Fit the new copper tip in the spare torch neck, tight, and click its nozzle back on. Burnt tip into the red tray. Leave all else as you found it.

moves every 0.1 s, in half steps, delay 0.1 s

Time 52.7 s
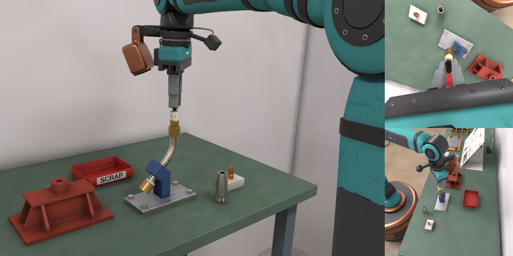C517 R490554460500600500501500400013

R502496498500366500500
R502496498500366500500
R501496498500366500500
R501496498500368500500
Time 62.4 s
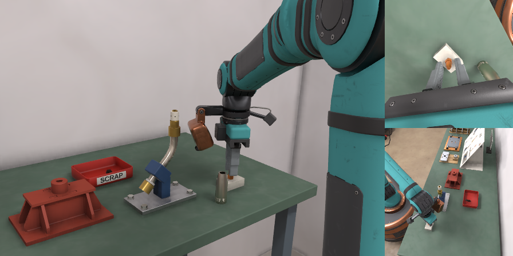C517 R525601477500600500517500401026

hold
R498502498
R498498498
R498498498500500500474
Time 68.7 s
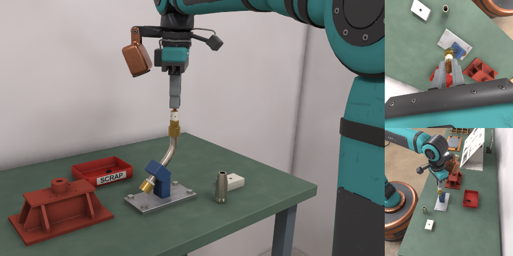C517 R490554460500600500473500404013

R502500499500634500500
R502500499500636500500
R501500499500636500500
R501500498500636500500
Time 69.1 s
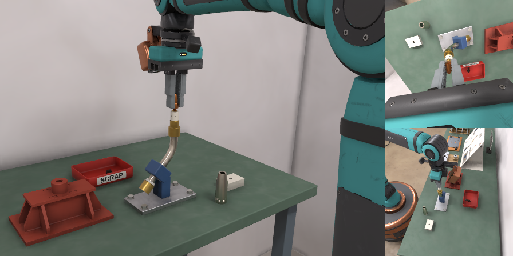C517 R490554460500600500411500455013

R501500498500634500500
R500500498500634500500
R502500498500634500500
R502500499500636500500
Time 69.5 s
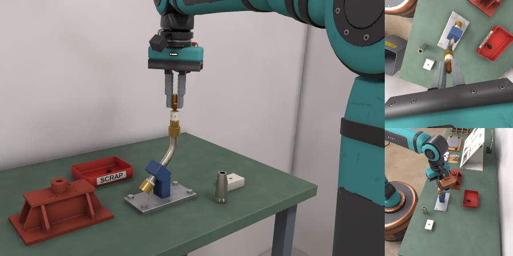C517 R490555460500600500407500536013

R502500499500636500500
R502500499500634500500
R501500498500634500500
R501500498500634500500
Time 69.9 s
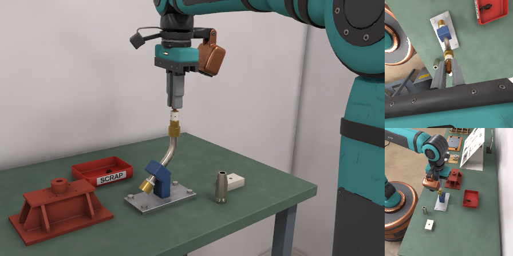C517 R490555460500600500464500593013

R501500498500636500500
R502500498500634500500
R502500498500630500500
R502500499500620500500
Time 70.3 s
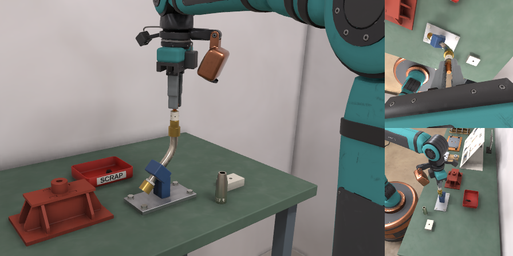C517 R490555460500600500545500589013

R502500499500582500500
hold
hold
R501500498500502500500
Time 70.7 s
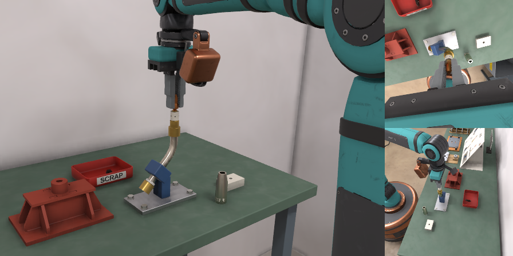C517 R490555460500600500580500560013

hold
hold
R501500498500500500514
R501500498500500500509
hold
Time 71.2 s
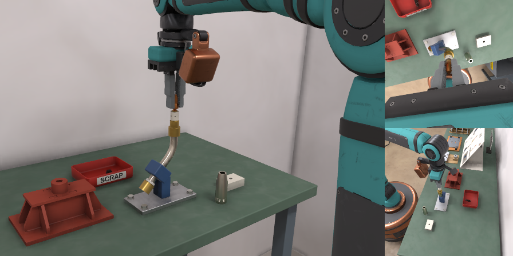C517 R490555460500600500580500560022

hold
R501496498500494500500
R501496498500464500500
R501498498500430500500
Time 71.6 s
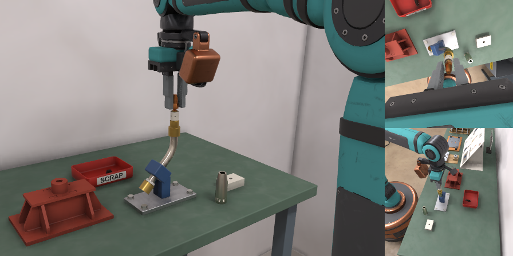C517 R490555460500600500576500565022

R500498497500396500500
R500498497501378501500
R501496497501368502500
R501496497500366500500
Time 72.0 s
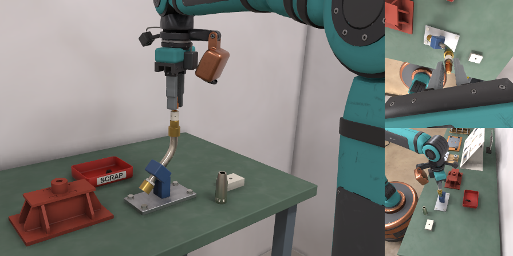C517 R490555460500600500516500599022

R500496498500366500500
R500498498500368500500
R501498498502368501500
R501498498502366501500
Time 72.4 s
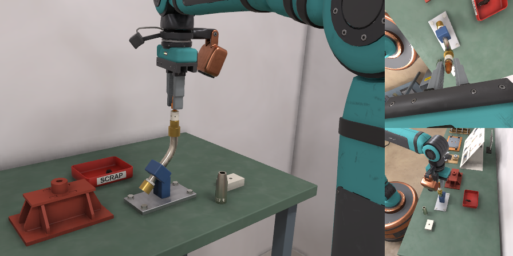C517 R490555460500600500438500578022

R500496497502366501500
R500496497500366500500
R501498497500368500500
R501498498500366500500
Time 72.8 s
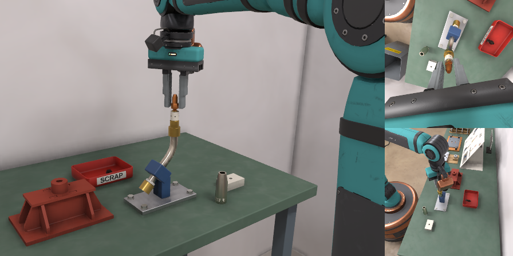C517 R490555460500600500400500506022

R500498498500366500500
R500496498502366500500
R501496498502366501500
R501496498499368502500
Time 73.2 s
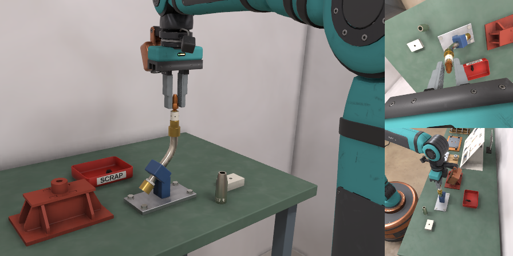C517 R490555460500600500429500430022

R501498499499368501500
R502498499500368500500
R501498497500366500500
R499496496500366500500
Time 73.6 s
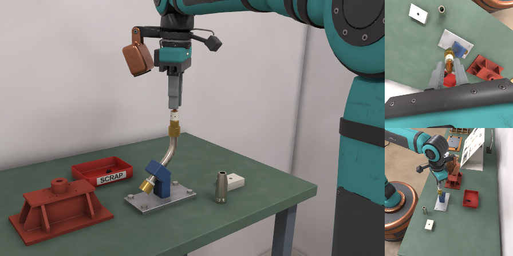C517 R490554460500600500504500400022

R500496498500366500500
R500498498500368500500
R501498498500378500500
R501498498500394500500
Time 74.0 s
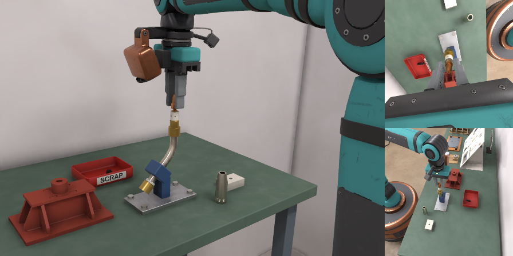C517 R490554460500600500576500435022

R502496499500432500500
R501496497500468500500
hold
R499498498500500500478
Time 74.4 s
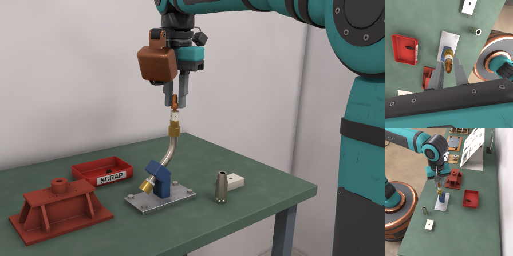C517 R490554460500600500592500461022

hold
hold
hold
R501498497500506500500
R501498497500534500500
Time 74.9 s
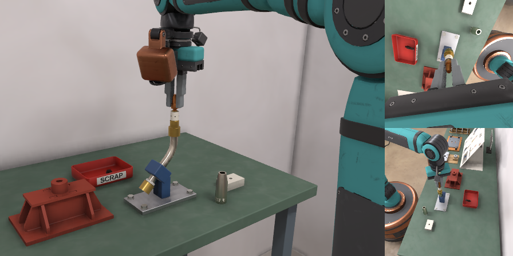C517 R490554460500600500592500460013

R501498497500570500500
R501498497500604500500
R502498499500622500500
R501498499500630500500
